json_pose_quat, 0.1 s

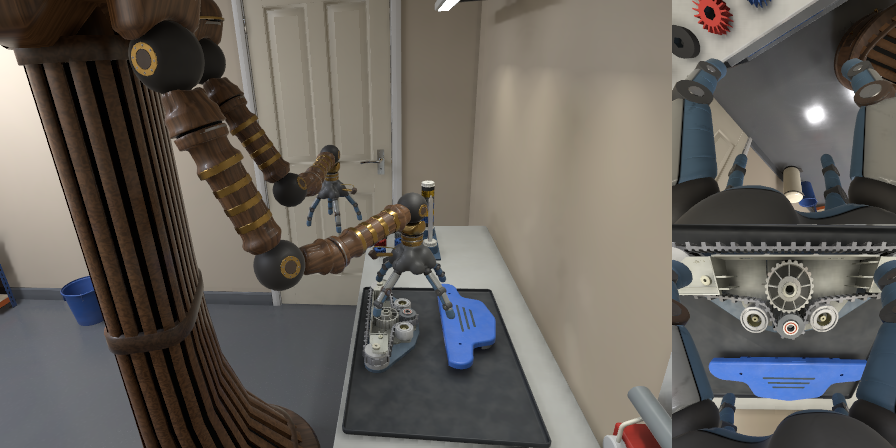R 603 -90 117, 0 0 -100, 88 47 0, 195, tips 0 -137 159, 137 0 162, 0 137 162, -138 0 162. L 481 552 143, 0 0 -100, 0 -100 0, 195, tips 0 110 179, 110 0 179, 0 -110 179, -110 0 179. Base. Camera 252 -1084 775, 13 92 -37, 98 -17 -6
{"right": {"position": [0.603, -0.090, 0.117], "rotation": [0.002, 0.514, 0.858, -0.001], "gripper": 0.195, "thumb": [0.000, -0.137, 0.159], "index": [0.137, 0.000, 0.162], "middle": [0.000, 0.137, 0.162], "ring": [-0.138, 0.000, 0.162]}, "left": {"position": [0.481, 0.552, 0.143], "rotation": [0.001, 1.000, 0.000, -0.001], "gripper": 0.195, "thumb": [0.000, 0.110, 0.179], "index": [0.110, 0.000, 0.179], "middle": [0.000, -0.110, 0.179], "ring": [-0.110, 0.000, 0.179]}, "base": [0.000, 0.000, 0.000]}

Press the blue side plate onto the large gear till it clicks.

{"right": {"position": [0.606, -0.091, 0.117], "thumb": [0.000, -0.128, 0.167], "index": [0.131, 0.000, 0.165], "middle": [0.000, 0.132, 0.165], "ring": [-0.131, 0.000, 0.165]}, "left": {"rotation": [0.000, 1.000, 0.000, -0.002]}}
